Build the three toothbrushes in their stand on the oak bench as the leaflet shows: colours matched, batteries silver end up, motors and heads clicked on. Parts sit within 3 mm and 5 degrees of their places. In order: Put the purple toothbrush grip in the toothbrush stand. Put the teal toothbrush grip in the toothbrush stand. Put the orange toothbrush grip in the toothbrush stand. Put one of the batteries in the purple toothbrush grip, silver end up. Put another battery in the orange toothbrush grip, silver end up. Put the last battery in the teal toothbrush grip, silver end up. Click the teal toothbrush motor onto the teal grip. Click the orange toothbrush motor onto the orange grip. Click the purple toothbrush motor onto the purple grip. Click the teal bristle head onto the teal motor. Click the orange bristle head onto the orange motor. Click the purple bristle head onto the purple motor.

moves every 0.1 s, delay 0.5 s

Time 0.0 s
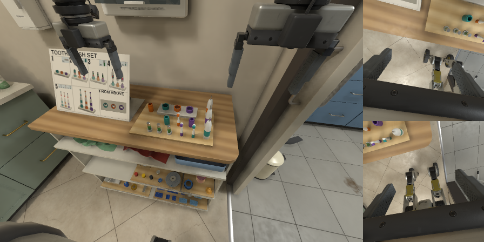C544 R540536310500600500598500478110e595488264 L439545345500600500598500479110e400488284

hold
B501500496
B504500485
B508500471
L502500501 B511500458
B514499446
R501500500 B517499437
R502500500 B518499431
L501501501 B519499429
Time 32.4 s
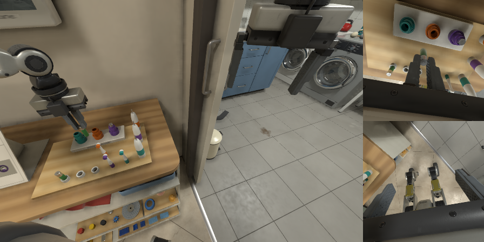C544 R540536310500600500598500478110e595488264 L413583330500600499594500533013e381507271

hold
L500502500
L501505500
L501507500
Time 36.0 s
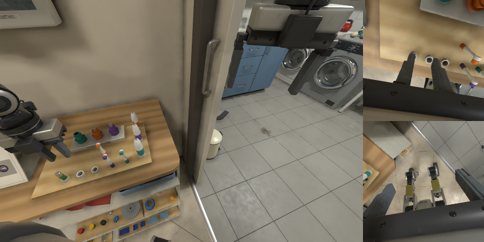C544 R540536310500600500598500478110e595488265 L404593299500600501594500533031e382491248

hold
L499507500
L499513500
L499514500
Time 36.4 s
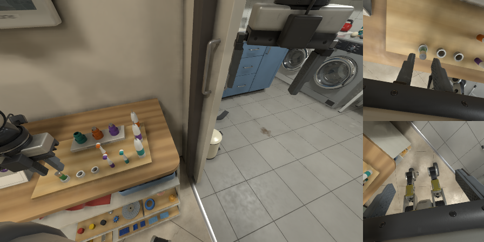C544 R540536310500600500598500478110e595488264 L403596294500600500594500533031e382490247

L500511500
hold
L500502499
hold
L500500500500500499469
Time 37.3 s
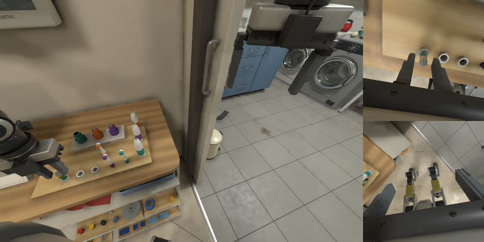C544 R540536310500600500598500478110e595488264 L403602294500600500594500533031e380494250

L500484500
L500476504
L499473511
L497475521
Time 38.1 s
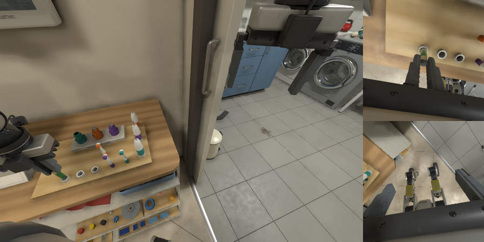C544 R540536310500600500598500478110e595488264 L403596295500600500594500533013e382491247

L494494548500500501500
L495499541e496528529
L497504529
L499505516
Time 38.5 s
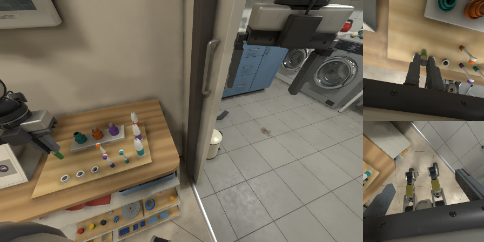C544 R540536310500600500598500478110e595488264 L401585310501600500594500533013e380496252

L499502506501500500500
hold
hold
L501500500
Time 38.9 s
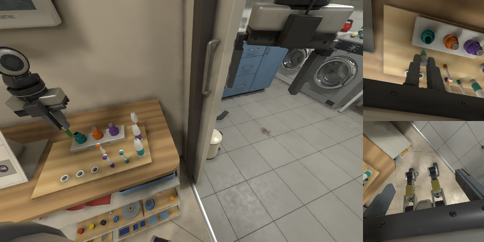C544 R540536310500600500598500478110e595488264 L399583327500600499594500533013e378506262

L501502500
L500504500
L500506500
L500507500
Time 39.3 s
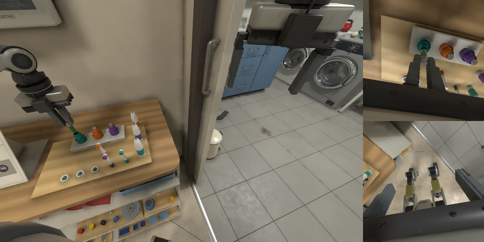C544 R540536310500600500598500478110e595488264 L399584331500600500594500533013e378509266

L500510500
L500514500
L500517500
L500518500
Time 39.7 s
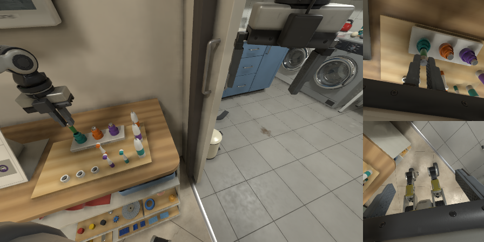C544 R540536310500600500598500478110e595488264 L399585331500600500594500533013e378509266

L500515500
L500510500
L500505500
hold
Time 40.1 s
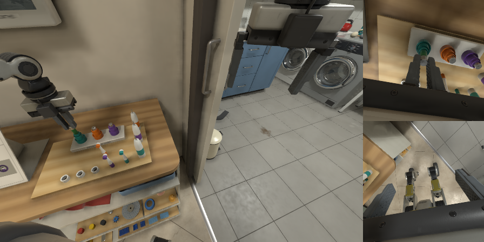C544 R540536310500600500598500478110e595488264 L399590331500600500594500533013e377512267

hold
L500500500500500500515
hold
hold
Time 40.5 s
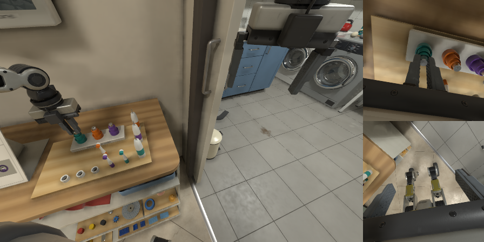C544 R540536310500600500598500478110e595488264 L399596331500600500594500533013e377514268

hold
L501499500
L503489499
L507478498
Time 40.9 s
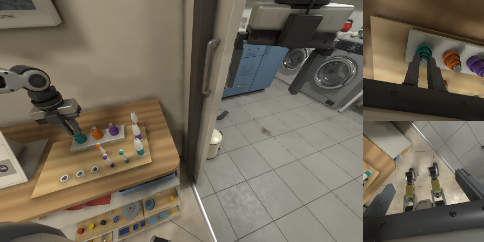C544 R540536310500600500598500478110e595488264 L399596331500600500594500533028e377514268

L520471495
L534470492500499500500
L544475490500497500500e510476506
L549482489500496500500e514474511
L552489489500496500500
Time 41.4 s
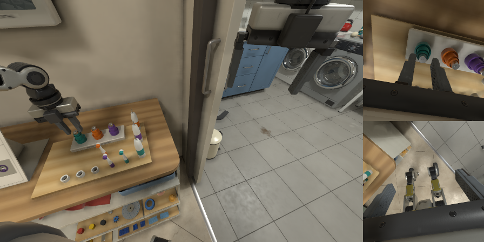C544 R540536310500600500598500478110e595488264 L400593331500600500594500533028e377513268

L553493489500496499515
L554496488500496499500
L554499488500496499500
L554500488500496499500
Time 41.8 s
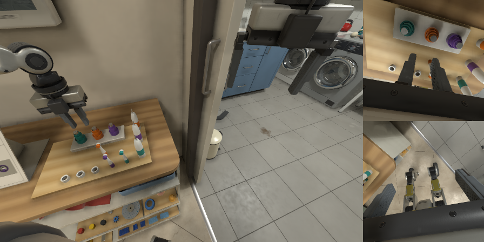C544 R540536310500600500598500478110e595488264 L418580327499600500593500537028e381502269

L553501489500497499500e534485526
L542503491e525497523
L529504493499499499500e513504517
L515503497e506505510
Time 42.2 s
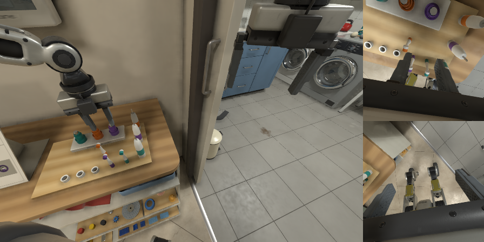C544 R540536310500600500598500478110e595488264 L442578322499600500591501542043e393492279

L505501500
hold
hold
hold
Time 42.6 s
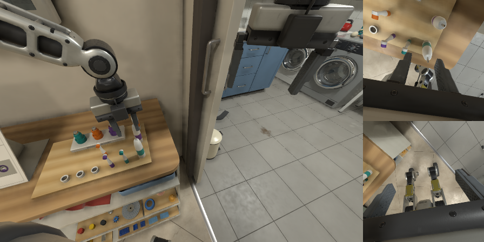C544 R540536310500600500598500478110e595488264 L459579318499600500589501545043e403488288

L500512500e498509506
L500526500e498518513
L499539500e504520518
L500545500
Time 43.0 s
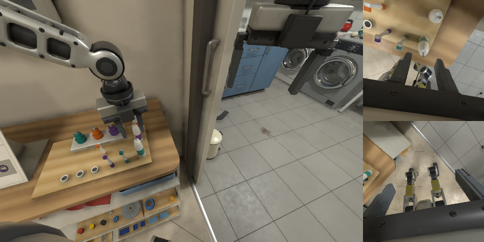C544 R540536310500600500598500478110e595488264 L461579317500600500589501545043e405489290

L500538500
L500525500
L500511500
L500503500
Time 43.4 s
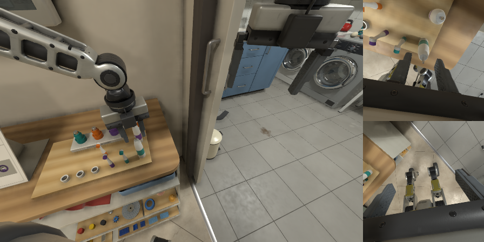C544 R540536310500600500598500478110e595488264 L461590317500600499589501545043e406495295

hold
L500500500500500500460
L500500500500500500460
L500500500500500500468
